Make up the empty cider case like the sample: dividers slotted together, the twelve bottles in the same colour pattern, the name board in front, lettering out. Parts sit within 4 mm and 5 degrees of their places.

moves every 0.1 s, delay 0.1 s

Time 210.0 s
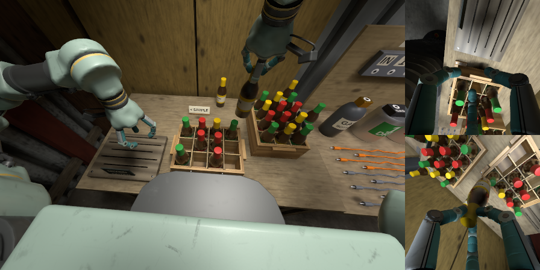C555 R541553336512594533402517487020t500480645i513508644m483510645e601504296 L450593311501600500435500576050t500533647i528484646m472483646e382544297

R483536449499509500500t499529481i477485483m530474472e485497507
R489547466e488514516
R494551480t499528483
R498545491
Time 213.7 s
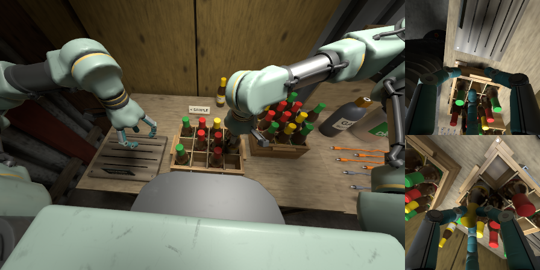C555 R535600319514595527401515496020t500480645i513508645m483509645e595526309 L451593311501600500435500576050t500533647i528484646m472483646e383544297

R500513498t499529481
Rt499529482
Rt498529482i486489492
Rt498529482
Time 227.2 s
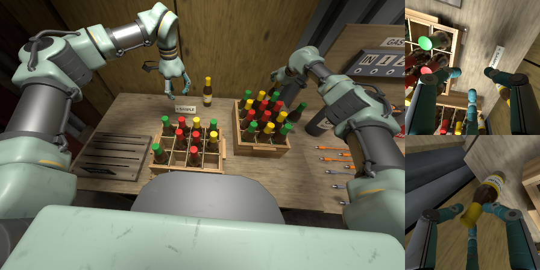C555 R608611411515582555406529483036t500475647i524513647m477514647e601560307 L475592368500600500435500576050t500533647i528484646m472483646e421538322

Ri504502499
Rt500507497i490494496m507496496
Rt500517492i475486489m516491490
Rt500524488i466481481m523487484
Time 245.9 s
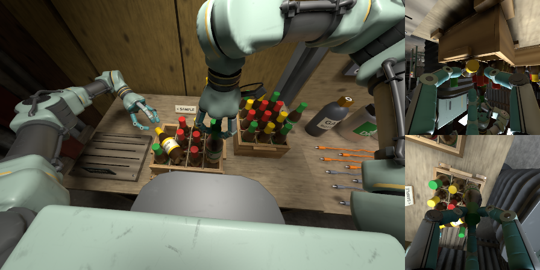C555 R514574304500600500467500405019t500482644i515510644m484507644e583519311 L447614343566549443538544581050t500533647i528484646m472483646e399566309

Ri472481477m532487477 L502498497
hold
hold
L501498497
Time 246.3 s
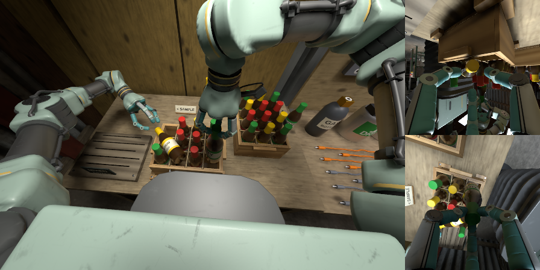C555 R514574304500600500467500405019t500482644i515509644m484508644e583519311 L448614343566549443539544581050t500533647i528484646m472483646e399566309

hold
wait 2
R501504497499500501500 L506502494
R501511497498500502500 L510506489
R501514497498500503500 L514509486
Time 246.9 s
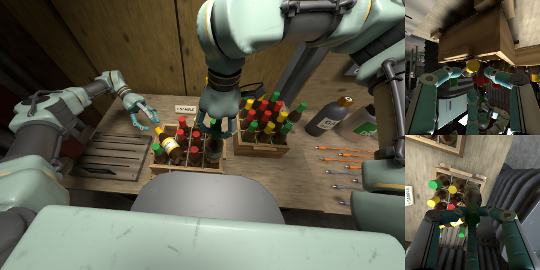C555 R514575304500600500467500405019t500482644i515509644m484508644e583519311 L448614343566549443538544581050t500533647i528484646m472483646e398566308

R501514497e503521505 L514509486
R501512498i472480477m532488477e501520505 L514509486
R501513498e499519505 L513508487
R500517498e499520505 L513508487
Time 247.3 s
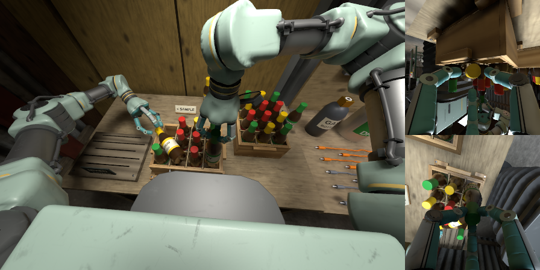C555 R513580303498600498468497405019t500482644i515509644m484508644e584525312 L452617339565549443539544581050t500533647i528484646m472483646e396569306

R500523498 L512506489
R501531498i470482476m529486478 L509504492
R501536499
R501539499 L503499497
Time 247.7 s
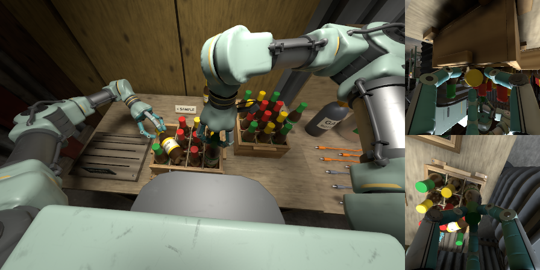C555 R513587303497600498468497405020t500482644i518507644m487510644e584532314 L455620336566549443539544581050t500533647i528484646m472483646e395572305

R501540499
R501535498i468484475m527484479
R501528498
R501518498
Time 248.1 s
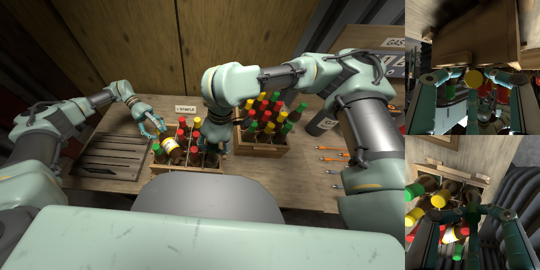C555 R513600303498600498467497405020t500482644i518507644m487510644e584543315 L456620335566549443538544581050t500533647i528484646m472483646e395572304

R501510499
R501504499
R501501499
hold
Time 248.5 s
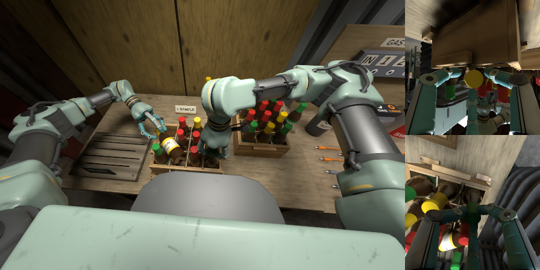C555 R513606303497600498468497405019t500482644i517507644m487510644e584547315 L456620335566549443538544581050t500533647i528484646m472483646e395572304

R501499499t501521488i468485475m527483479
hold
hold
R503496498 L501499499t500491500i493504500m507504500
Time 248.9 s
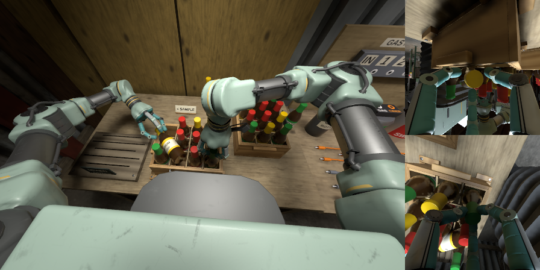C555 R513606304497600498468497405019t500482644i517507644m486509644e584548316 L456620335566549443538544581050t500533647i528484646m472483646e395572304

R504493497 L500499500t500487500i490505500m510506500
Lt500487499i490506500m510506500
R502495498 Lt500496499i497502499m503502499
R501498499t501521488e500505500 Lt500488495i485509493m515509493
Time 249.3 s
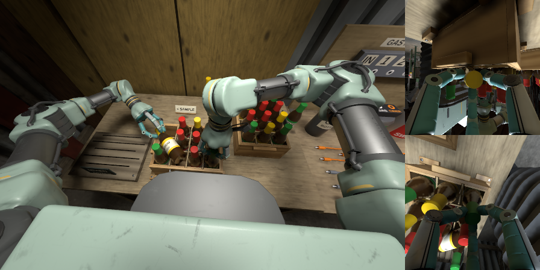C555 R514605303497600498467497405019t500482644i517508644m486509644e584547315 L455620336566549443538544581030t500522647i520488646m480488647e395572304

R501500499t501521488i468484475 Lt500478488i473516482m527516482
R501501499t501521488m527484479 Lt500471483i465520474m534520474
R501501499t501521489
Rt501521488 Lt500474484m533519475
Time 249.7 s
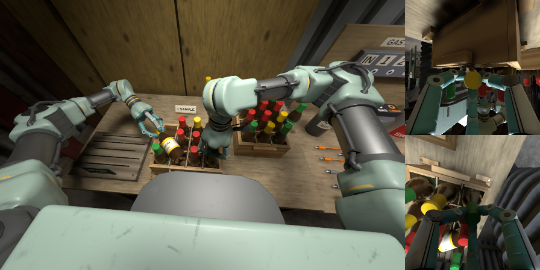C555 R514606303497600498467497405019t500482644i517508644m486509644e585548315 L455619336566548442539544581025t500519645i518489646m482489645e395572305

Rt501521488i468484474 Lm532518476
Rt501521488 Lm532518477
Rt501521488
Rt501521488
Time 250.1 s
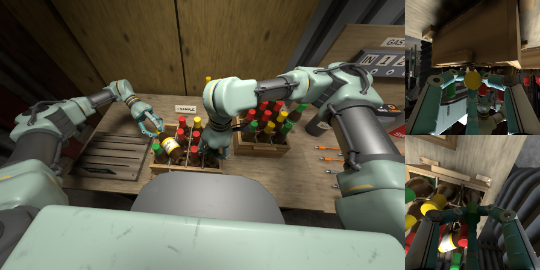C555 R514606303497600498467497405019t500482644i516509644m485508644e585548315 L455619336566547442539544581024t500518645i518489646m483490644e396572305

Rt501521488
Rt501521488i469483474
Rt501521488
R501503499t501511495i482490489m515492491 L501499499
R501509499t500501500i499500500m501500500 L501496499504500503500
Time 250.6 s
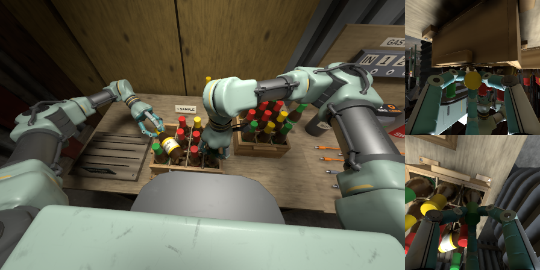C555 R514606303497600498468497405019t500482644i516509644m485508644e585548315 L455619336566547442539544581024t500518645i518489646m483490644e396572305

Rt500498500i501501500m499501500 L501491499505501504500i467521474m532518478
R502502499t500497500i503501500m499501500 L501486499507501505500
R502487499t500496500i503501500m499501500 L501481499507501506500
R502471499i503501500m499501500 L501476499508501507500
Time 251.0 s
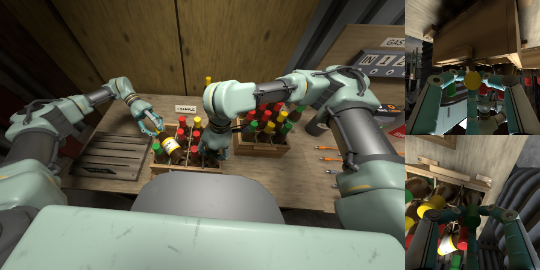C555 R514608304497600498468497405026t500479644i518510644m481510645e585550316 L456617336564551443539542582023t500518645i518489646m483490645e395570305

R505461501t500499500 L501474498508502507500
R512460505500502500500 L502472497508502507500i466521473m529516479
R525467513500504500500m499501499 L503471495507503507500
R541480522500506499500t500497501i503502501m496502500e543491483 L504471494507503507500
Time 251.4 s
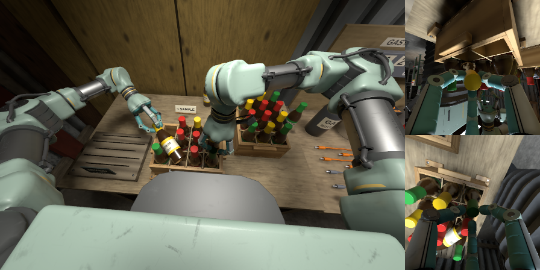C555 R516597305497600498467497406029t500477644i520511644m480510645e586541315 L456610335559560446538539584022t500518645i518489646m486491644e392565304

R554491529500507499500t500496502i504502502m496503501e553504478 L506470493506503507500
R561498533500508499500t500495502i504502502m496503502e554512475 L507471492506503507500
R564501534500509499500i503502501 L508471491505503506500i466522472m526515481
R564502534501509499500i502501501 L508472489505503506500
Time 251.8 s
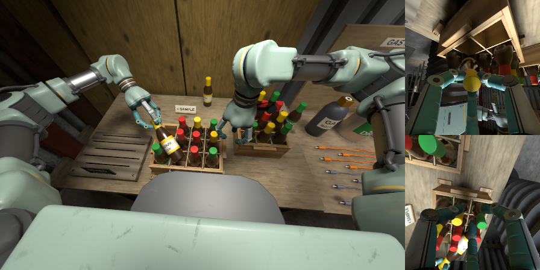C555 R532594314498600498459497409038t500473646i524513646m476513646e600539308 L457602333552568449537536586021t500517645i518489645m487491644e390560303

R564503534501509499500 L509474488504503506500
R563503535501509499500t500499500 L509476488504503506500
R563503535500509499500 L509480488504503506500
R563503535501509499500 L509483489504502505500i467524472
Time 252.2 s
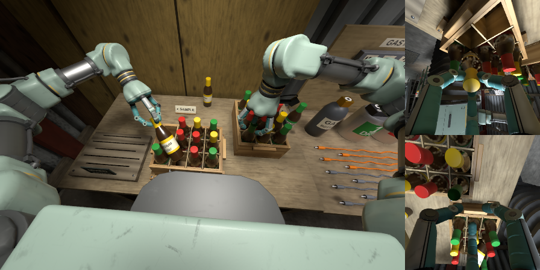C555 R552595325498600499450498413041t500471646i525514647m476514646e615543299 L459595330546574451538534586020t500517644i518488645m487491644e389555303

R564502534501509499500 L508486490504501505500
R564502534501509499500m499501500 L507488491503501504500
R563502534501509499500 L505491493
R563502534501509499500
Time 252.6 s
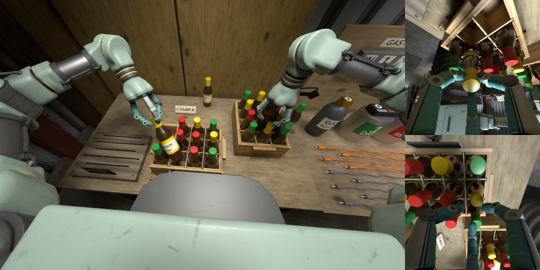C555 R572596337499600499442498419041t500471646i525514647m475514647e624546291 L462592328540579454537532587020t500517644i518489646m487491644e389552303

R563502535501509499500
R563502535501509499500
R563502535501508499500
R563501534501508499500 Lt501476486i467525471m525514482
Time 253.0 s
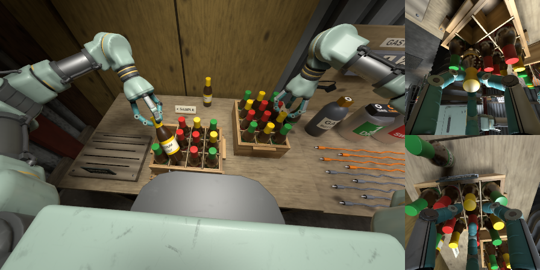C555 R592597348499600499434499425042t500471646i525514647m475515647e627548288 L462591327540580454537532587020t500517644i518489645m487491644e389551304

R562501534501508499500
R561501534501509499500
R555501531501508499500
R547501525501507499500
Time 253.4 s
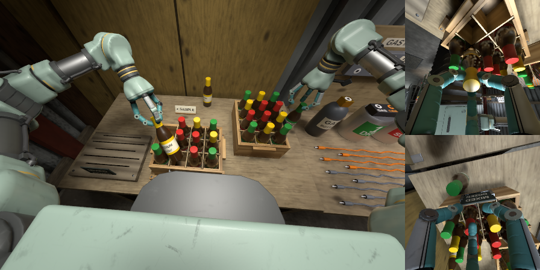C555 R612598360500600500428499431042t500471646i525514647m475515647e625549290 L462591327540580454537532587020t500517644i518489646m487491644e389551304

R533500517501505499500
R518499509
L499497498
R501498500 Lt501476486i467524471m524513482
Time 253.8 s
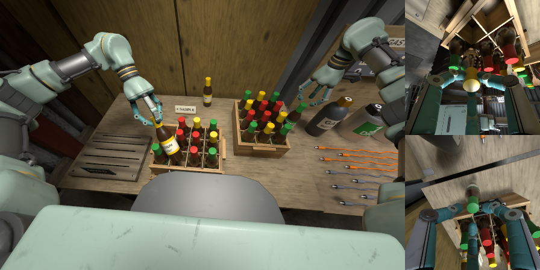C555 R623599365500600500424500435042t500471646i525514647m475515647e620549295 L462591327540580454537532587020t500517644i519489646m487491644e389551303

hold
Lt501476486m523513483
Lt501476486
Lt501476486
R498499498 Lt501476486
R497498497 L499498499t501476486
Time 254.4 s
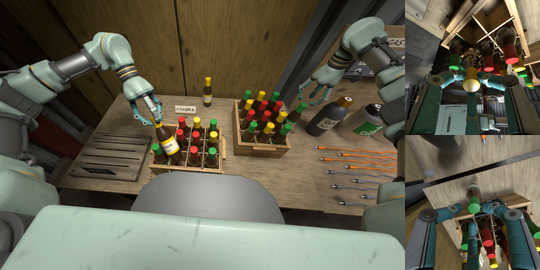C555 R623599366500600500424500435042t500471646i525514647m475515647e620549295 L462591327540580454537532587020t500517644i519489646m487491644e389551303

R497498497 Lt502476486i467525470m522513484
Lt502476486
L499498499t502476486
Lt502476486
Lt502476486
Lt502476487m521513485
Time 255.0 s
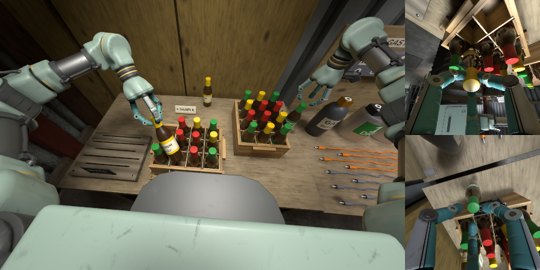C555 R622599366500600500424500435042t500471646i525514647m475515647e620549295 L462591327540580454537532587020t500517644i519489645m487491644e389551303

L500496498t502476487
L502495496501500501500t502476486i466525469
L505492493503501503500t502475485i465525467m521512485
L508490489505501506500t502475485
L511487486508501508500t502475485i466525468
L513486483511500510500t502476486i466525469m521512486
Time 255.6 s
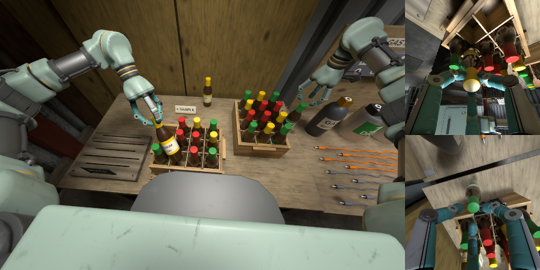C555 R622599366500600500424500435042t500471646i525514647m475515647e620549295 L463590326537582456536530588020t500518645i518489645m487491644e389550304

L515485480514500511500t502476486m520512486
L517484477515500512500t502475485i466525468
L519484475515500513500t502475485
L520485474516500514500t502475485i466526467
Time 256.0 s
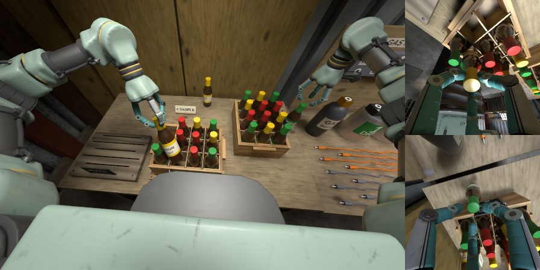C555 R622599366500600500424500435042t500471646i525514647m475515647e620549295 L467586321527591469533522592020t500518645i518489645m487491644e391545305

L521488474516500513500t502475486i466525468
L521490474515500513500t502475486
L519492476514500511500t502475486m519511487
L517494478512500510500t502474485i466526467
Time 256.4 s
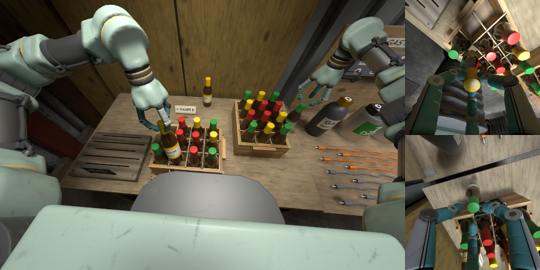C555 R622599366500600500424500435042t500471646i525514647m475515647e620549295 L473583313512598486531510595020t500518645i518489645m487492644e398538310

L514495481511500509500t502474484
L511497484508500507500t502474484
L507497489506500505500t502474484
Lt502474485m519510488
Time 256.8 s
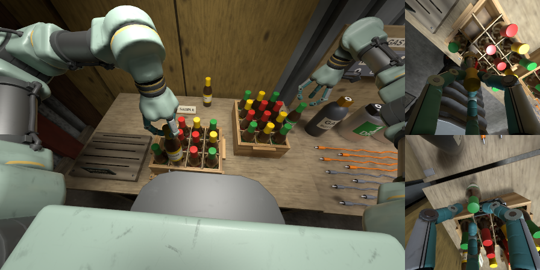C555 R622599366500600500424500435042t500471646i525514647m475515647e620549295 L478582308501600499530501595020t500518645i518490645m487492644e408533315

Lt502474484m518510488
L499498498t502474484
Lt502474484
Lt502474485
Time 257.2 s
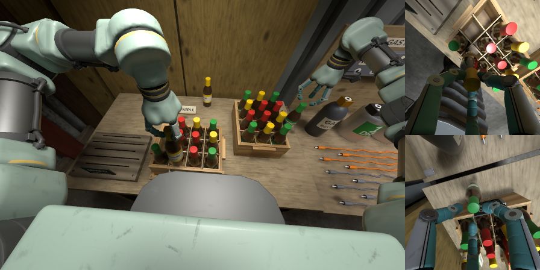C555 R622599366500600500424500435042t500471646i525514647m475515647e620549295 L479582306499600501530499595020t500518645i518489645m487492644e411531317

Lt502474485m518510489
Lt502474484m517510489
L500497498502500500500t502474484
L500497498504500500500t502474484
L500496497505500500500t502474484i466526466
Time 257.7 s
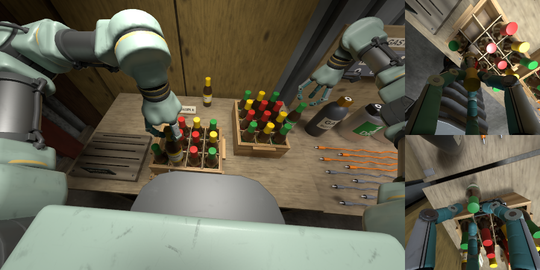C555 R622599366500600500424500435042t500471646i525514647m475515647e620549295 L479582306499600501530499595020t500518645i518489645m487492644e411531317

L500496497506500500500t502474484
L500496497505500500500t502474485
L500497498505500500500t502475485i467526468
L500497498t502475485m517509490
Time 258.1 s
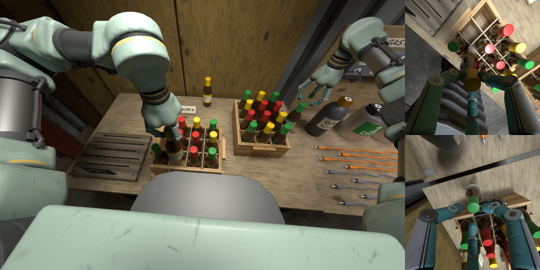C555 R622599366500600500424500435042t500471646i525514647m475515647e620549295 L479582306499600507530493595020t500518645i518490645m487492644e412530317

Lt502474485
Lt502474484i467527467
Lt502474484
Lt502474485
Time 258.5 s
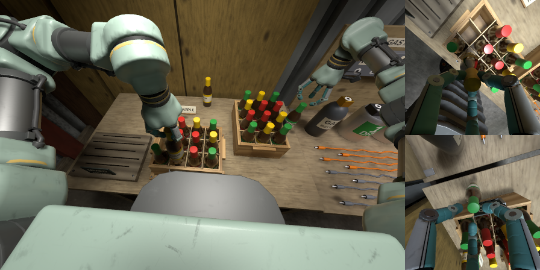C555 R622599366500600500424500435042t500471646i525514647m475515647e620549295 L479582306499600510530491595020t500518645i518490645m487492644e412529317

Lt502475485i467527468
Lt502475485
Lt502474484m516509490
Lt502474484i467527467
L498499498501500500500t502474484
L498501498t502475485
L498504498502500500500t502475485i468527468m516508491
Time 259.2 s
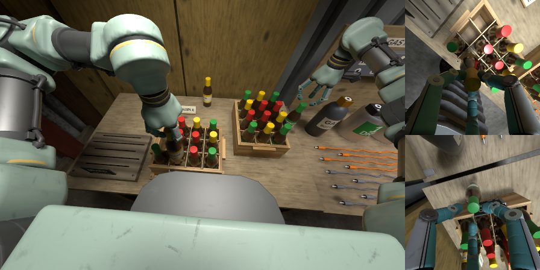C555 R622599366500600500424500435042t500471646i525514647m475515647e620549295 L479582306499599510530491595020t500518645i518490645m487492644e412529317

L498506498t502474485
L499509498t502474485i467527467
L499512498t502474485
L499517499t502474485i468527468
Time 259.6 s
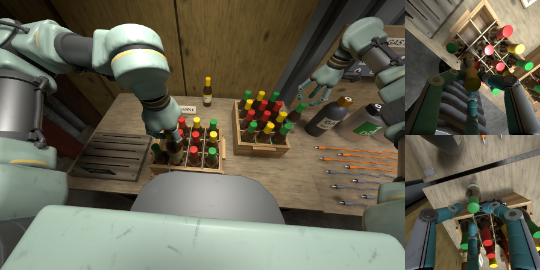C555 R622599366500600500424500435042t500471646i525514647m475515647e620549295 L479584306499599511530489595020t500518645i518490645m487492644e412531317

L499522499t502474484i468527467
L499528499t502474484
L499533498t502474484m515508491
L499536498t502474484
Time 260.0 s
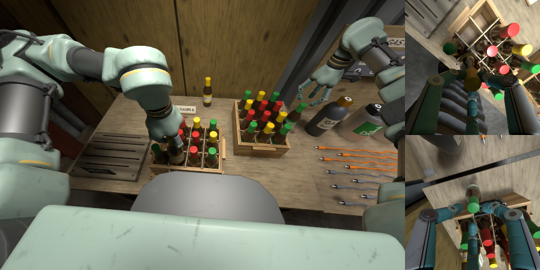C555 R622599366500600500424500435042t500471646i525514647m475515647e620549295 L479591306499599512530489595021t500518645i518490645m487492644e412536318

L499535498t502474484
L499531499t502474484
L499525499t502474484
L500516499t502474485i468527468
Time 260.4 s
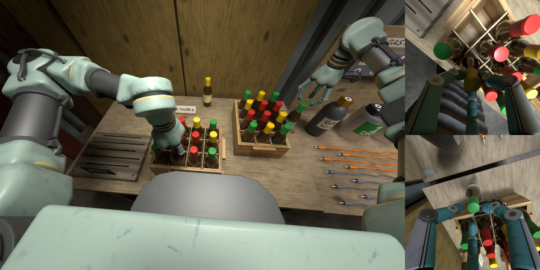C555 R622599366500600500424500435042t500471646i525514647m475515647e620549295 L479603306499599511530489595021t500518645i518490645m487492644e413544319

L499509498t502474485
L500504498t502474485
Lt502474484
L499500499t502474484
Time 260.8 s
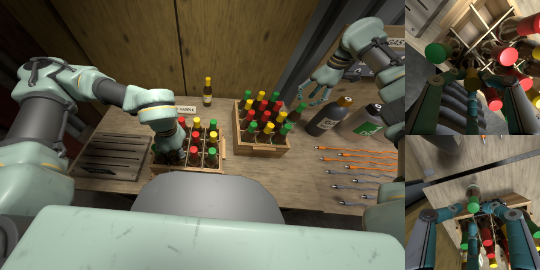C555 R622599366500600500424500435042t500471646i525514647m475515647e620549295 L479608306499599512530489595021t500518645i518490645m487492644e413548319

Lt502474484m515508492
Lt502474484
Lt502474484
Lt502474484
Lt502475485i468525469m514508492
L500504499t501487494i483513489m507504497
L500510499t500501500i500500501m500500501
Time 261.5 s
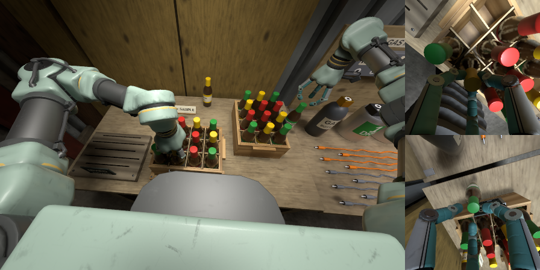C555 R622599366500600500424500435042t500471646i525514647m475515647e620549295 L479608306499599512530489595021t500518645i518490645m487492644e413548319

L500508498t500502500i501500500m499499500
L499501498t500503500i502499500m497499500
L499488499t500503500i502499500m497498500
L499477498500500499500t500509500i507496500m489494501
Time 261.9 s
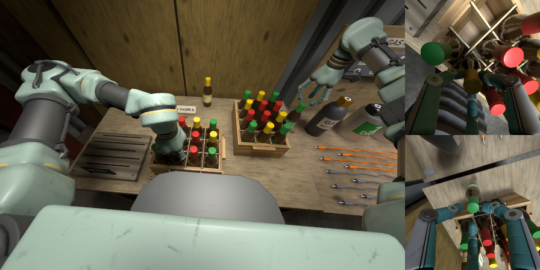C555 R622599366500600500424500435042t500471646i525514647m475515647e619549296 L479610306499599512530489595026t500521645i521488646m485491645e413549320

R499498498 L499471496t500510501i509495500m488494501
L500468494t500508501i509495500m490495501
L500466497500499500500i503498501m494497501
L502463503501498499500i499500501
